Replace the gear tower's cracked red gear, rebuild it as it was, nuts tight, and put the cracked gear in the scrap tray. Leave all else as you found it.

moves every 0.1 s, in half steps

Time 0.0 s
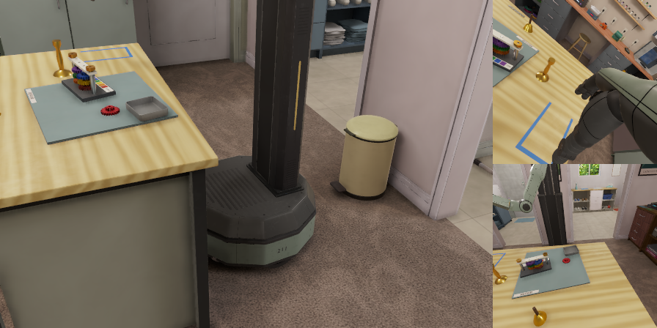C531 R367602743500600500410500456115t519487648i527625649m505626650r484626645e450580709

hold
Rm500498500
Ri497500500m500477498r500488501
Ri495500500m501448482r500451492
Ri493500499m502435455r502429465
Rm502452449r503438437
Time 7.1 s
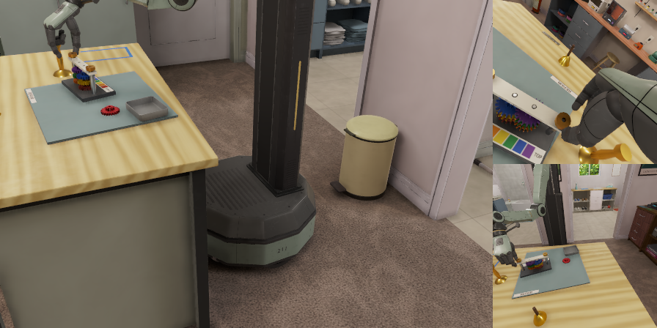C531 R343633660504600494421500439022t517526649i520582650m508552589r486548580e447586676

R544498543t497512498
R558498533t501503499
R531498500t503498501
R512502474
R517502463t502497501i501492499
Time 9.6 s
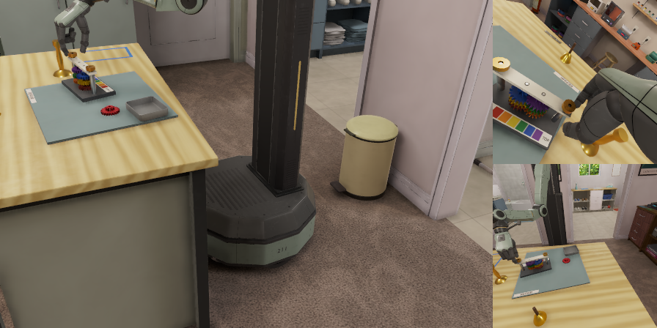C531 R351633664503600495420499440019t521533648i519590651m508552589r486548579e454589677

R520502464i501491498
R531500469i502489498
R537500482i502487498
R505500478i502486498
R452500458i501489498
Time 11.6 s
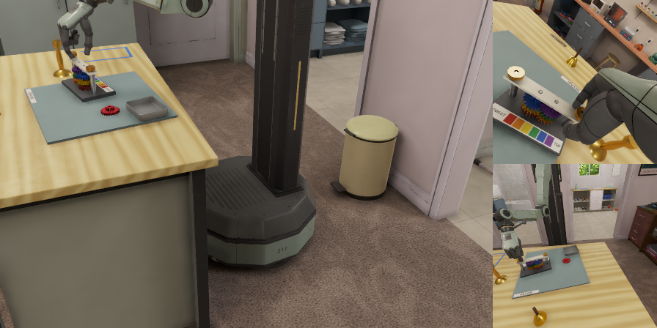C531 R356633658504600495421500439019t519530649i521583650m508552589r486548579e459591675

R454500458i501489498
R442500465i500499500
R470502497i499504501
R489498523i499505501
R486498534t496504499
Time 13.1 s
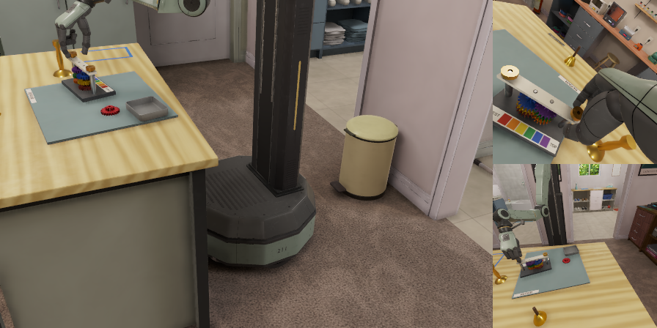C531 R354632659504600495420500439022t519530649i519590651m508552589r486548579e457590675

R507500478i502487498
R454502458i501489498
R442502465i499499500
R471502499i499504501
R490498525i499505501
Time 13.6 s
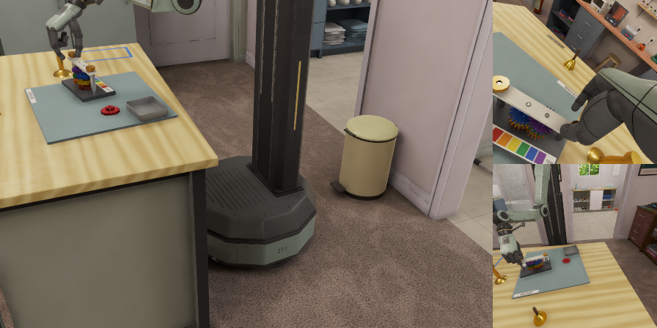C531 R348633653505600495421501439020t524527649i520580650m508552589r486548579e452588674

R486496534t495503499
R473498532t493504499
R464500520t492507498
R468500506t493511498
Rt497511498
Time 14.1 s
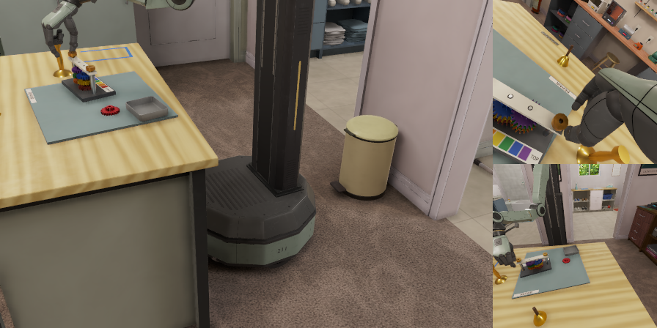C531 R342633659505600494421500439018t515530648i520582650m508552589r486548579e446585676

R500498498t501508499
hold
Rt504503500
R523500517t505501500
R558500543t505500501
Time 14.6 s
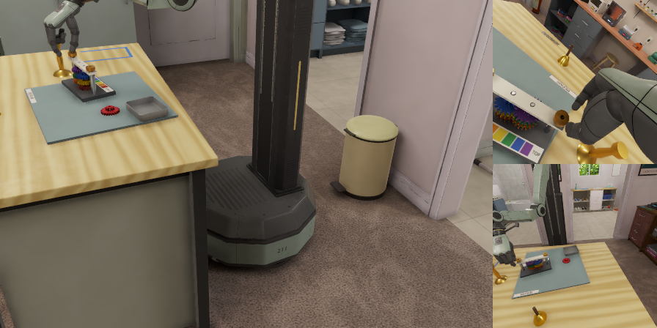C531 R344632660504600495421500439013t516535647i520582650m508552589r486548579e447586677

R560500534t504498501
R529498499t501496501
R512500474
R520502464i501491499
R531502469t500498500i502490499
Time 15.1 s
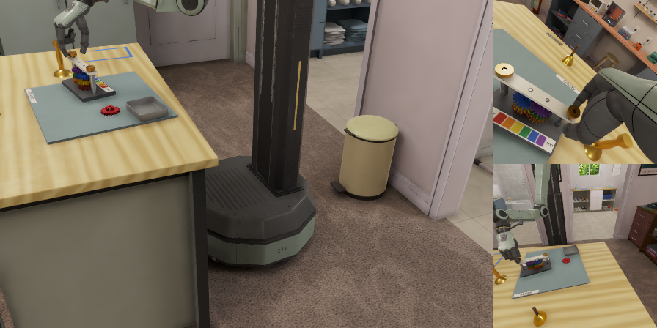C531 R352632661504600494420500440021t520531649i519590651m508552589r486548579e456590676

R537500482i502488498
R507500478i502487498
R454502458i501488498
R442500465i500498500
R471500499i499504501
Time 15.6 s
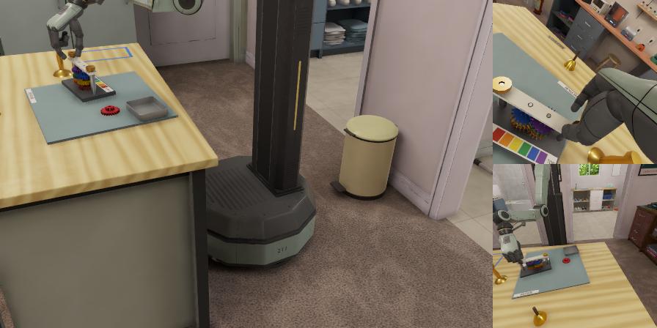C531 R348633652505600495421501439019t522527649i521577649m508552589r486548579e452588674

R488498526
R484498535t495503500i499504501
R473498532t492504499
R464500520t491507499
R491500523t493510498
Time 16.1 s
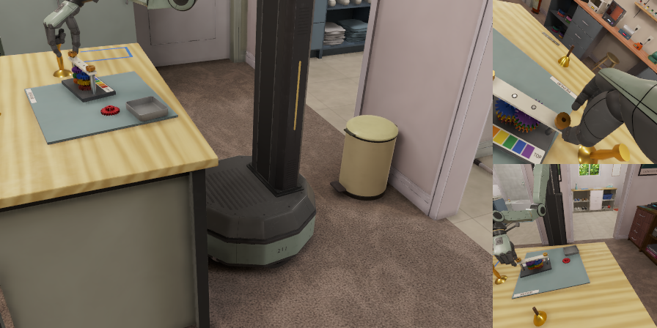C531 R343632660504600494421500439021t517527649i520582650m508552589r486548579e447586676

R544500543t498511498
R558498535t502503500
R531498500t503499501
R514500474t503497501i501496499
R517502463i501492498
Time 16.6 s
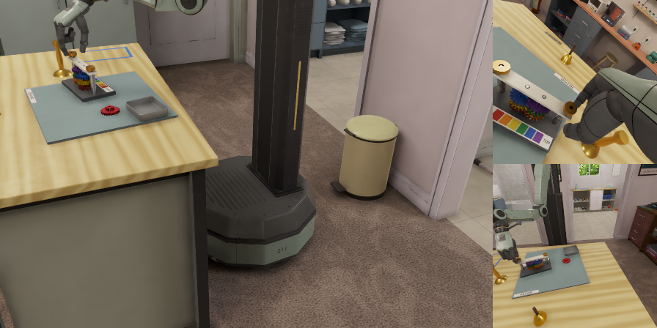C531 R351632663503600495420499440021t518531649i519590651m508552589r486548579e454589677

R531502467i502489498
R537500482i502488498
R507498478i502487498
R454500458i501489498
R442502465i500499500
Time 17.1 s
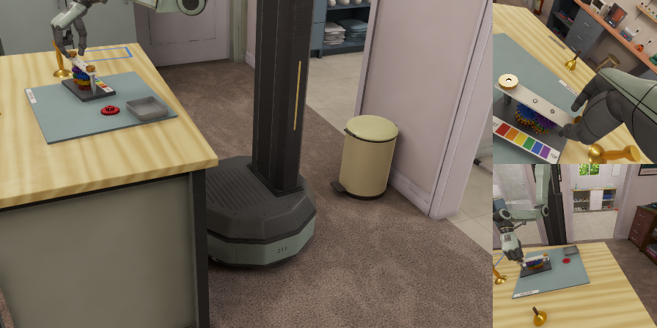C531 R350632653504600495421500439015t519530649i521577649m508552589r486548579e455589674

R471502499i499504501
R490498525i499505501
R486498534
R473498532t493504499
R462500520t492506498
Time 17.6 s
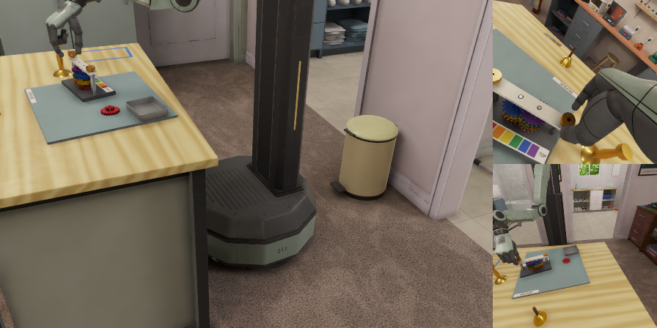C531 R345632659504600495420500439024t519524650i520582650m508552589r486548579e449587676

R491500523t494510498
R546500542t499508498
R558498535t501502500
R531498500t503498501
R514502474
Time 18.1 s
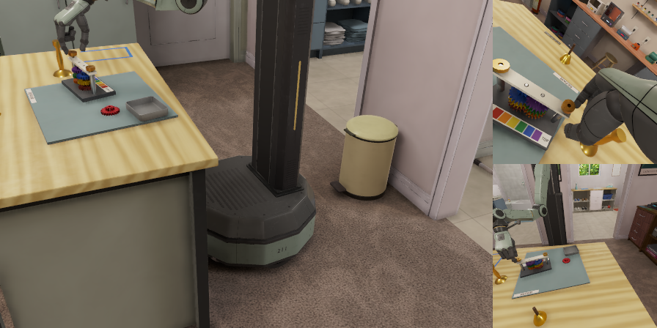C531 R351631664503600494420499440020t517532648i519589650m508552589r486548579e454589677

R518506465i501493500
R530504470i501490499
R535500485i501489499
R517500487i501488498
R481502480
